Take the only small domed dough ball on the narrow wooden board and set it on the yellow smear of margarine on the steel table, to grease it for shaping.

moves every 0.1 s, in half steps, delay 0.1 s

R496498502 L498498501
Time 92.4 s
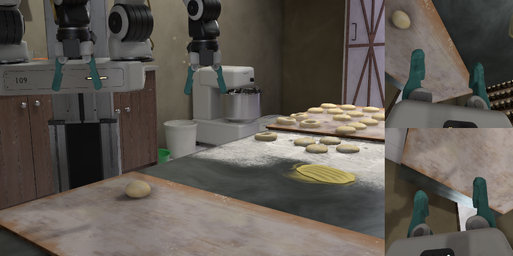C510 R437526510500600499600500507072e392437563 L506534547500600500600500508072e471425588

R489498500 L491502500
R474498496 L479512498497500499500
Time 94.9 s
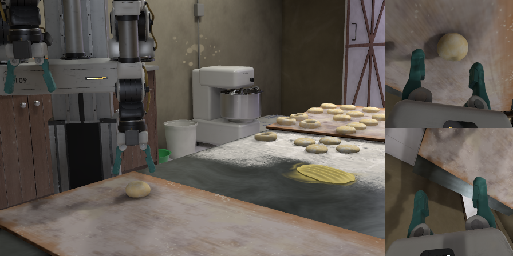C510 R414526505500600499600500508072e382432565 L462581538502599485600500509072e461451549

hold
hold
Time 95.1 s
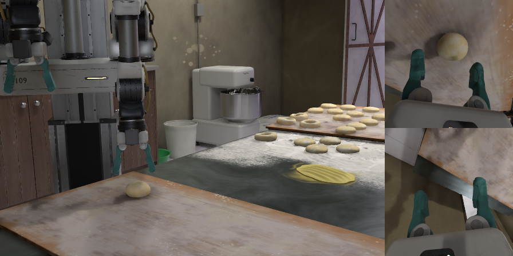C510 R414525505500600499600500508072e382432565 L461580538502599485600500509072e461451549

L500500500
L501508502
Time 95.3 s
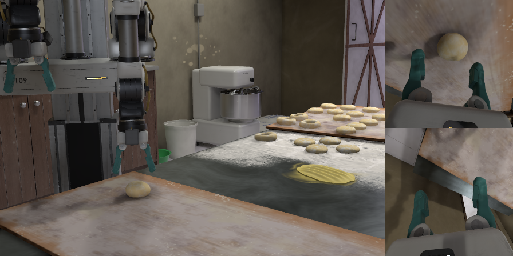C510 R414525505500600499600500508072e382432565 L462581538502599485600500509072e461451549

L504518505
L506532504
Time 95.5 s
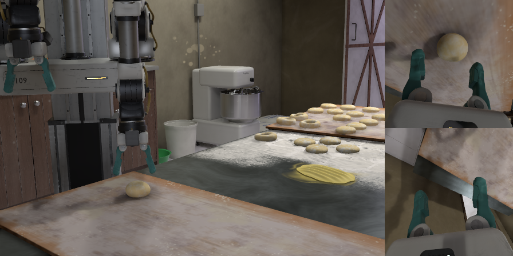C510 R414525505500600499600500508072e382432565 L462583538502599485600500509072e462453548

L507542501
L504542500
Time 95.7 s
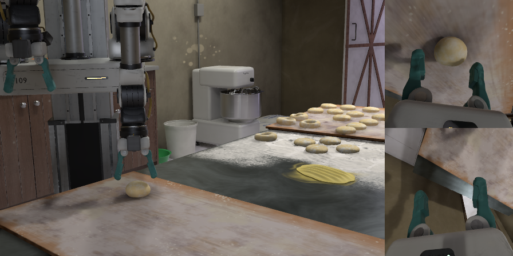C510 R414525505500600499600500508072e382432565 L463588538502599485600500509072e463457546

L503536497
L499524498
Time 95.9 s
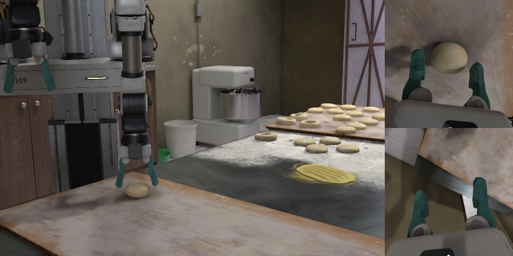C510 R414525505500600499600500508072e382432565 L463591538502599485600500509072e463461544

L500514500
L498506501
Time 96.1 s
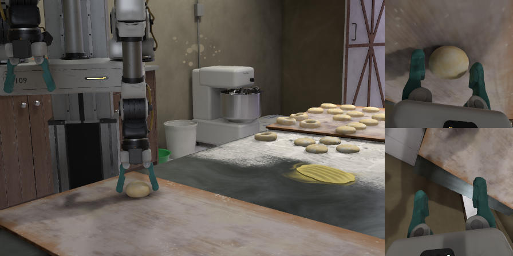C510 R414525505500600499600500508072e382432565 L463593537502599485600500509072e463463543

hold
hold
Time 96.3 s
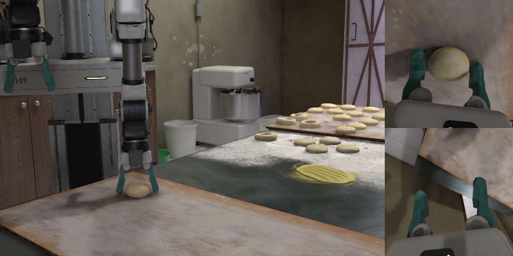C510 R414525505500600499600500508072e382432565 L463593537502599485600500509072e463463543

L499498503500500500475
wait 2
L500498500
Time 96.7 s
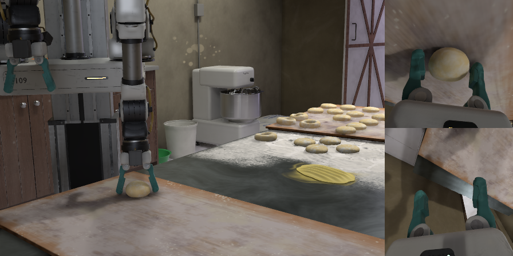C510 R414525505500600499600500508072e382432565 L463593537502599485600500509072e463463543

hold
L498498501500500500495
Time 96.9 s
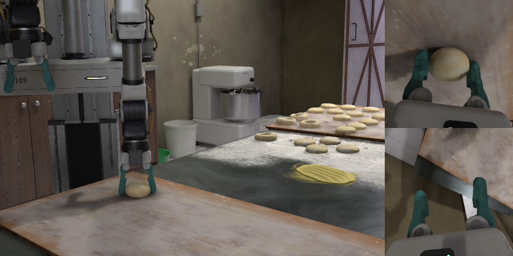C510 R414525505500600499600500508072e382432565 L463593537502599485600500509048e464463543

hold
hold
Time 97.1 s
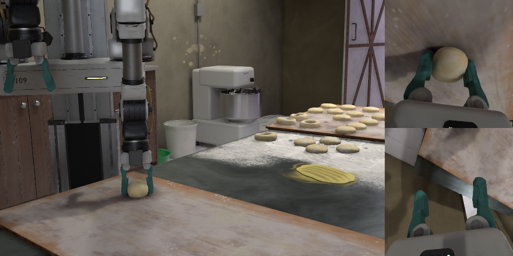C510 R414525505500600499600500508072e382432565 L463593537502599485600500509045e463463543

L501496502
L501492502
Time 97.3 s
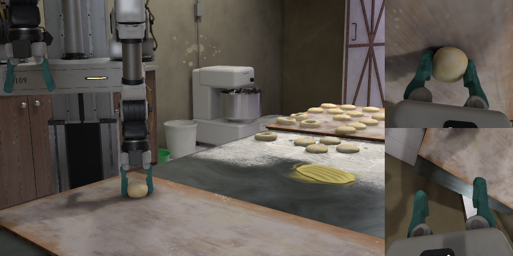C510 R414525505500600499600500508072e382432565 L463593537502599485600500509045e464463543

L499484503
L499470503
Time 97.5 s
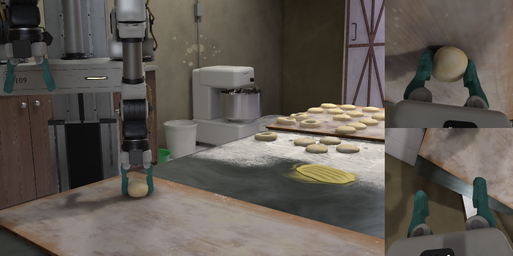C510 R414525505500600500600500508072e382432565 L463591537501599485600500509045e464462543

L503458501
L509448505
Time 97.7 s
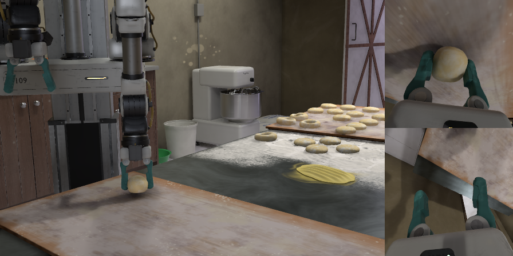C510 R414525505500600500600500508072e382432565 L464586537502599485600500509045e463458545

L513442505
L514452507
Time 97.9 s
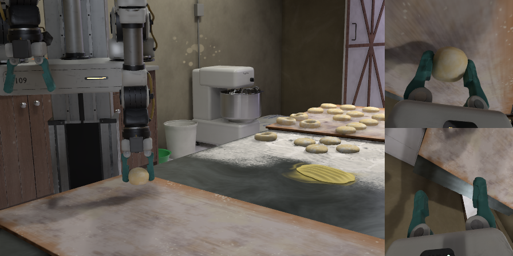C510 R414525505500600500600500508072e382432565 L465581538501599485600500509045e464452549

L513468505
L509484505
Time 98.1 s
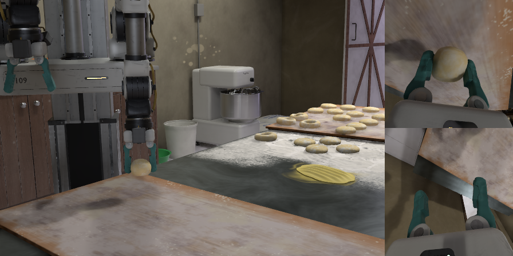C510 R414525505500600499600500508072e382432565 L466578538501599485600500509045e465449551

hold
hold
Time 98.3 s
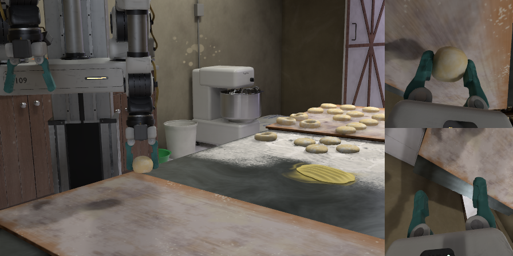C510 R414525505500600500600500508072e382432565 L467578538501599485600500509045e466448552

hold
L511496506500494500500
L526492510500488500500
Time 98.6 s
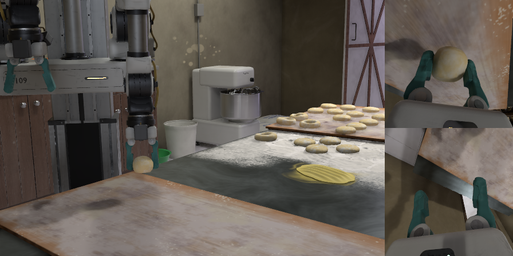C510 R414525505500600500600500508072e382432565 L467578538501599485600500510045e466448552

L549488517498484501500
L570486523498482501500
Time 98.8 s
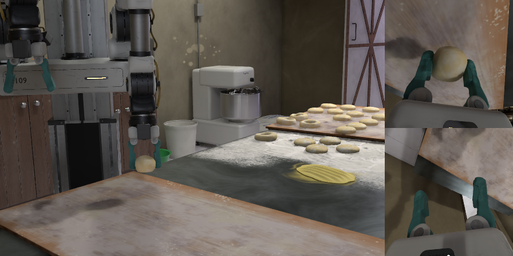C510 R414525505500600500600500508072e382432565 L472577540502599485599500516045e470447554

L591484531500480500500
L602484535500478500500
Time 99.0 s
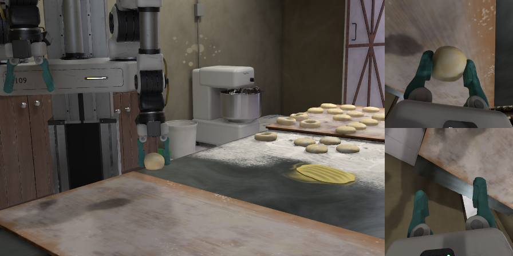C510 R414525505500600500600500508072e382432565 L478576542503599485598501521045e477446557

L606484536499476498500
L606486536500476500500
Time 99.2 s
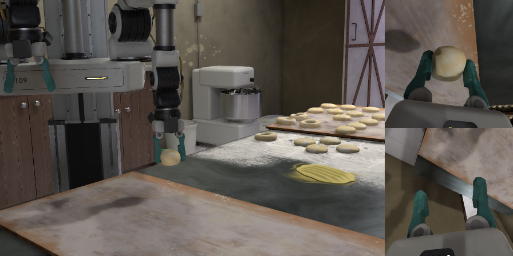C510 R414525505500600499600500508072e382432565 L491574546504599485595501531045e485445563

L609486537502474499500
L606486536500474500500
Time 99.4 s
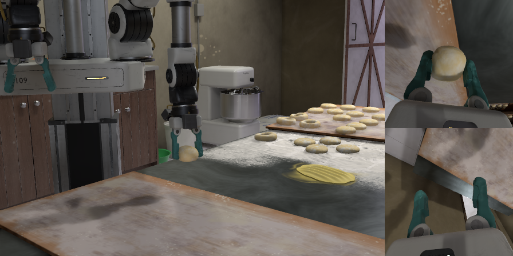C510 R414525505500600499600500508072e382432565 L503573550505599486592501539045e492444570

L609488537499472498500
L606490536499472498500
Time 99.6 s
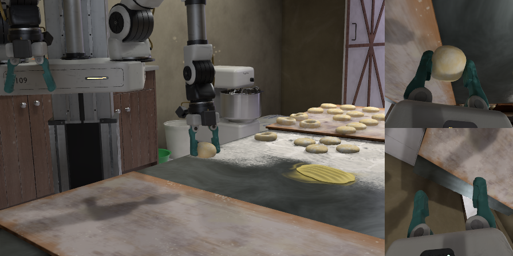C510 R414525505500600500600500508072e382432565 L511572552506599486589501545045e498445576

L607492537499470498500
L604494536500470500500
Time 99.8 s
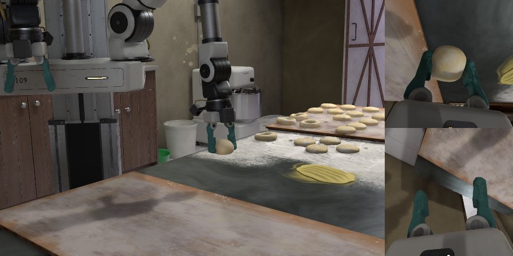C510 R414525505500600499600500508072e382432565 L525571557508599487583500556045e502446582

L607496537500470500500
L609496537499470498500
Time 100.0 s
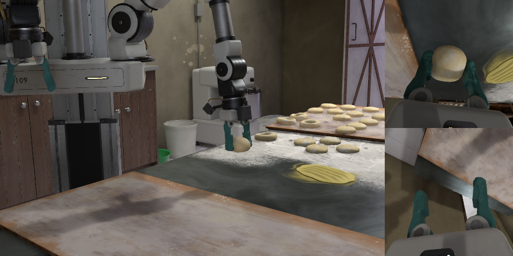C510 R414525505500600499600500508072e382432565 L536571560509599488576501565045e506448587

L606498536501470497500
L606502536501470497500
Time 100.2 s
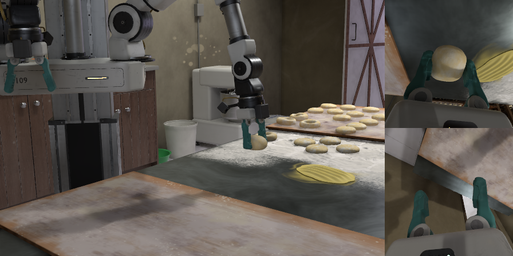C510 R414525505500600499600500508072e382432565 L544571563510599489571501570045e509451590

L606506536499472498500
L606512536499472498500
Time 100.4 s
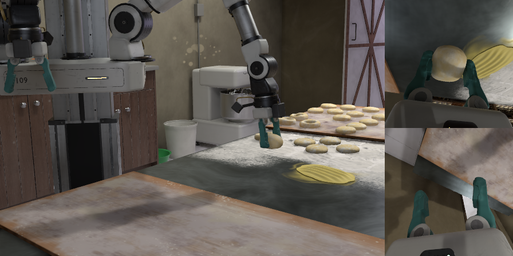C510 R414525505500600499600500508072e382432565 L555572566511599491563500577045e513455593

L603518535499472498500
L598526533499472498500
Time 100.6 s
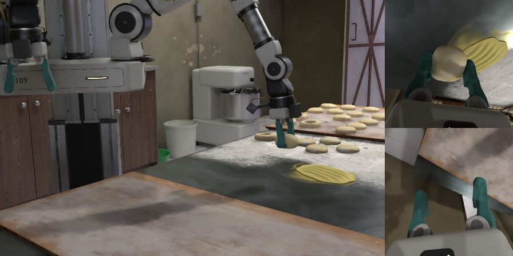C510 R414525505500600499600500508072e382432565 L568574571512599492553500585045e516461594

L586534529499474498500
L571542525501474497500
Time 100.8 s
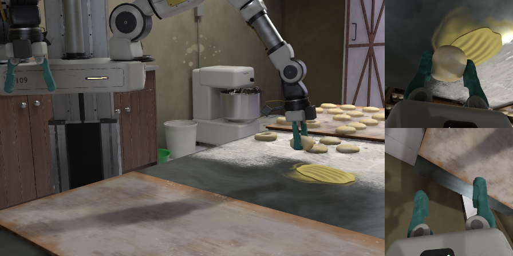C510 R414525505500600499600500508072e382432565 L578578574513599493545501589045e519469595

L552550518501476497500
L534552511499478498500
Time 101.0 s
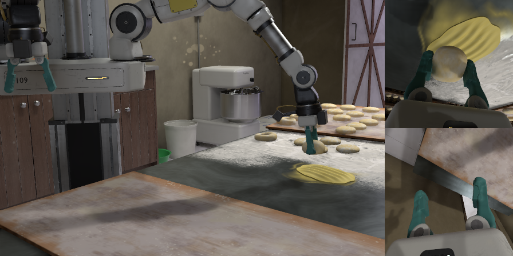C510 R414525505500600499600500508072e382432565 L584583576513599495537500593045e521477595

L518548505499480498500
L507540501499482498500
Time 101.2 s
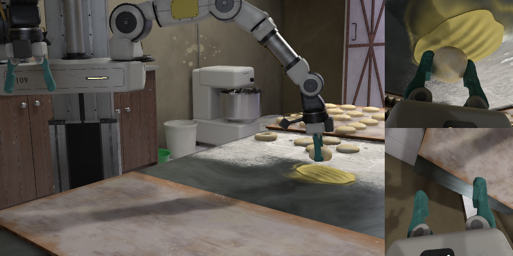C510 R414525505500600499600500508072e382432565 L586587577513599495532501595045e522484594

L502528499501484497500
L500516500501486497500
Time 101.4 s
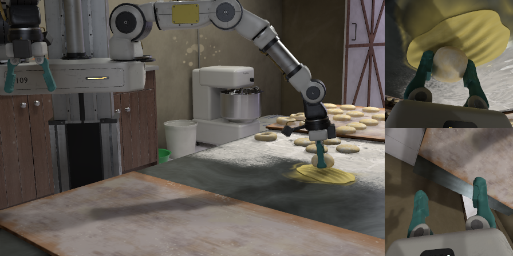C510 R414525505500600499600500508072e382432565 L587592577514599496525500597045e522488593

L499506498499490498500
hold
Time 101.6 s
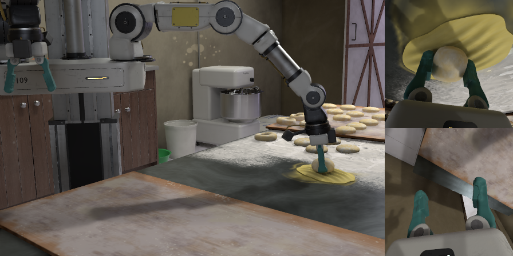C510 R414525505500600499600500508072e382432565 L587592577515599497521500598045e522489592

hold
L496498502
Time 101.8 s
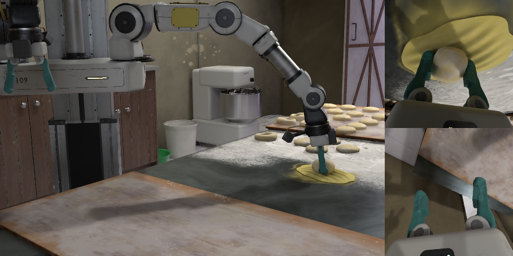C510 R414525505500600499600500508072e382432565 L587593577515599497520500598045e522489592

hold
L496498502500500500527
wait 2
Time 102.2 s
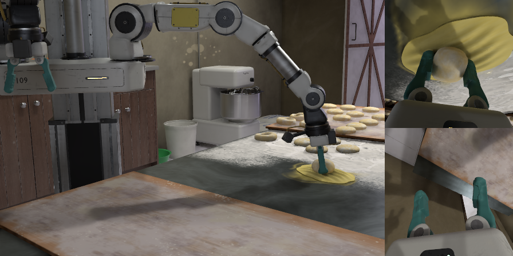C510 R414525505500600499600500508072e382432565 L587593577515599497520500598045e522489592

hold
hold
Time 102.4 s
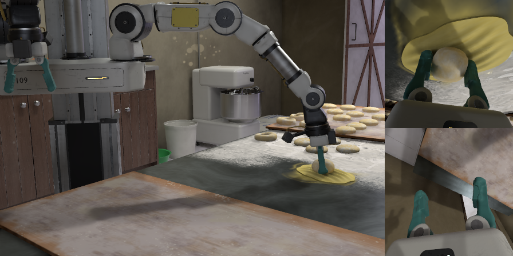C510 R414525505500600499600500508072e382432565 L587593577515599497520500598070e522489592

hold
L498492501
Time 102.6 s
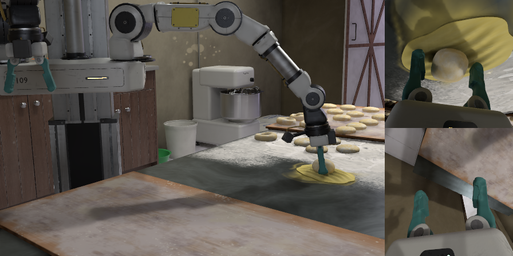C510 R414525505500600499600500508072e382432565 L587593577515599497520500598072e522489592

L499482503
L496462502
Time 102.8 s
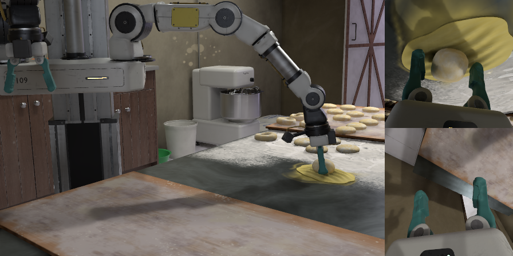C510 R414525505500600499600500508072e382432565 L587592577515599497520500598072e522487592

L495442502
L486424504
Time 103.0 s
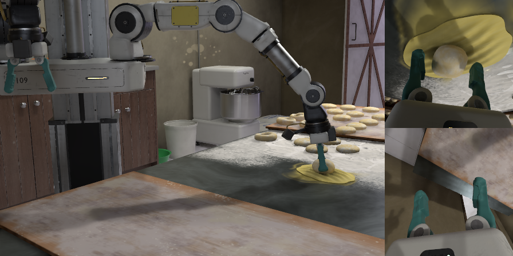C510 R414525505500600499600500508072e382432565 L587588577515599497520500598072e522482592

L479408507
L470404507
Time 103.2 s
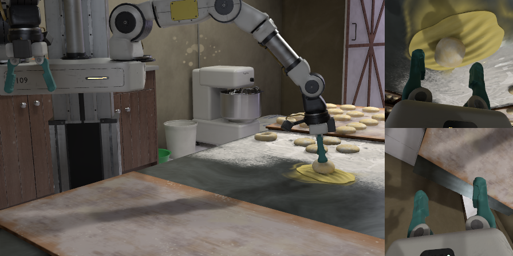C510 R414525505500600500600500508072e382432565 L585578577515599497520500598072e520473593

L462412508
L462432508
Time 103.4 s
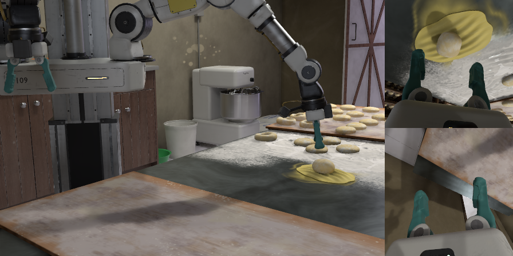C510 R414525505500600500600500508072e382432565 L582571578515599496520500598072e517464593

L468454508
L478474505
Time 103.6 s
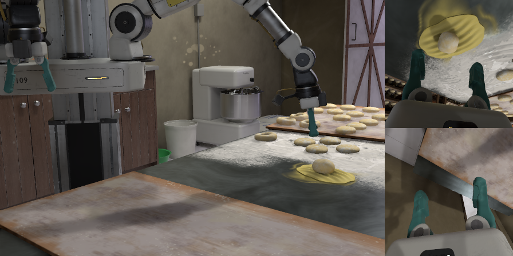C510 R414525505500600500600500508072e382432565 L579565578516599497520500598072e515458594

hold
hold
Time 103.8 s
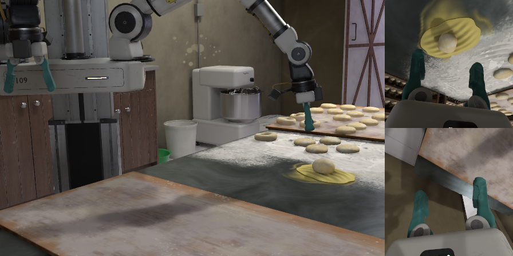C510 R414525505500600500600500508072e382432565 L577563579515599497520500598072e514457594

hold
hold
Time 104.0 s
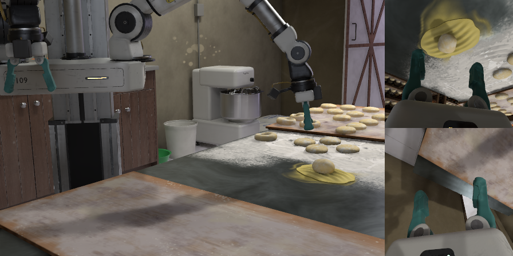C510 R414525505500600499600500508072e382432565 L577563579515599497520500598072e514457594

hold
hold
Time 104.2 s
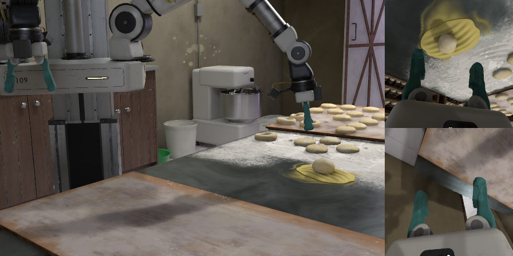C510 R414525505500600499600500508072e382432565 L577563579515599497520500598072e514457594

hold
hold
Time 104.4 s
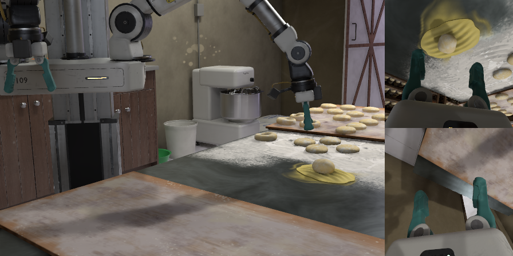C510 R414525505500600499600500508072e382432565 L577563579515599497520500598072e514457594

hold
hold
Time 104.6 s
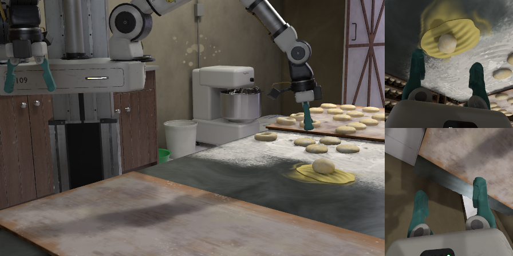C510 R414525505500600499600500508072e382432565 L577563579515599497520500598072e514457594

hold
hold
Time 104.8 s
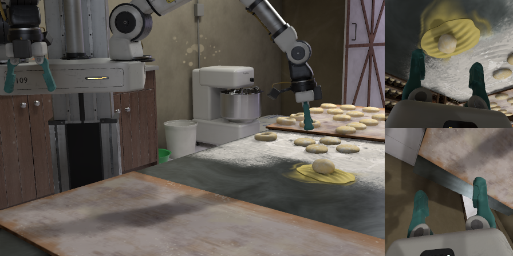C510 R414525505500600499600500508072e382432565 L577563579515599497520500598072e514457594

done
